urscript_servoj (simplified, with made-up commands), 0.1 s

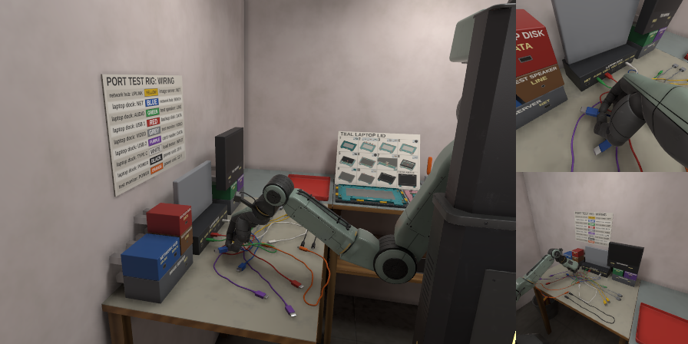R joints -87 17 106 -13 -87 63, 130 612 41, -32 31 -89, 85 51 -13, 0, tips 22 45 129, 25 63 131, 8 53 79, -13 50 71. Torso joints 565. Base. Camera -743 310 545, 94 23 -27, 24 -97 1
servoj([-1.5126, 0.2940, 1.8464, -0.2267, -1.5168, 1.0940])
rq_move(255)
set_thumb([0.022, 0.045, 0.129])
set_index([0.025, 0.063, 0.131])
set_middle([0.008, 0.053, 0.079])
set_ring([-0.013, 0.050, 0.071])
set_torso([0.565])
set_base([0.000, 0.000, 0.0000])

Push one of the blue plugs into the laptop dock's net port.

servoj([-1.5526, 0.3093, 1.8190, -0.3648, -1.5427, 1.3234])
rq_move(254)
set_thumb([0.023, 0.049, 0.127])
set_index([0.026, 0.058, 0.129])
